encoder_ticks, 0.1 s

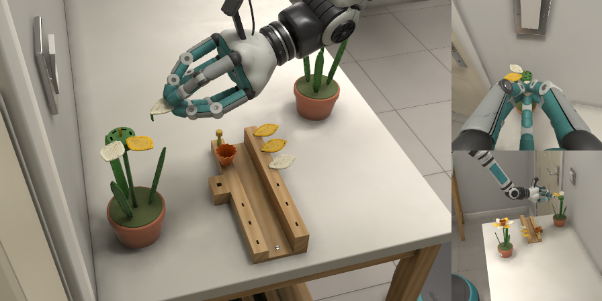R joints 10 55 93 -29 -44 158, 847 -56 244, 94 17 -29, -12 -64 -76, 4, tips 0 -11 146, 10 -3 146, 7 12 145, -3 5 145, -12 -2 146. Torso joints 807. Base. Camera 945 543 704, -20 -71 -68, -96 27 0
2166,2677,3106,1717,1547,3847,4,0,-11,146,10,-3,146,7,12,145,-3,5,145,-12,-2,146,807,0,0,2048

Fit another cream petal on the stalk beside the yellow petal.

2164,2680,3100,1719,1549,3847,0,0,-2,140,-5,2,137,0,-1,137,4,-6,137,4,1,137,807,0,0,2048
